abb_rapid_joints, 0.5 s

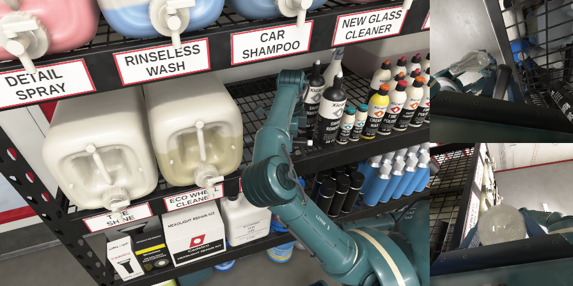R joints 35 4 -85 84 30 46 4, 305 219 775, 7 77 64, -99 12 -3, 77. L joints -29 143 51 88 -40 97 96, 419 220 1009, -5 -7 -100, 85 -53 0, 24. Torso joints 169. Camera -114 564 1552, 74 -16 -65, -27 -96 -7
T_ROB_R: MoveAbsJ [34.6,4.0,-85.2,83.7,30.2,45.7,3.8], vmax, fine, tool0;
T_ROB_R: g_MoveTo 76.7;
T_ROB_L: MoveAbsJ [-28.5,143.3,50.7,88.0,-40.3,97.0,96.0], vmax, fine, tool0;
T_ROB_L: g_MoveTo 24.2;
Set_torso [168.7];

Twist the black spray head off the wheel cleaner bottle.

T_ROB_R: g_MoveTo 66.8;
T_ROB_L: MoveAbsJ [-42.8,146.7,55.3,78.4,-47.8,94.1,89.7], vmax, fine, tool0;
T_ROB_L: g_MoveTo 1.0;
